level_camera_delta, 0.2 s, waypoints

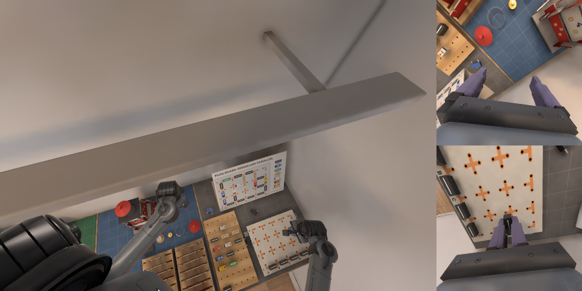R 383 930 20, -1 100 0, -30 0 95, 15. L -194 833 152, 0 100 0, -84 0 54, 94. Base. Camera 1020, 0 87 49, 100 0 0

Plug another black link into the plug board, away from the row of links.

R523522514500499499485 L500500500500500500500 B500500500
